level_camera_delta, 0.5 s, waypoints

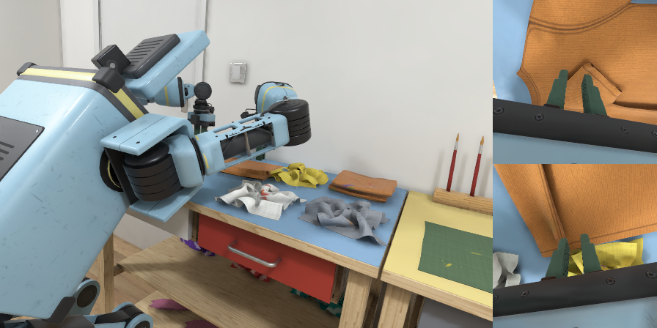R 70 211 1021, 0 100 1, 40 -1 92, 18. L -173 215 1208, 0 100 0, 83 0 -56, 22. Base. Camera 1058, 2 23 97, 100 -9 0

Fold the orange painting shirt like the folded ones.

R472510484500500500497 L465507459500566500497 B500500500
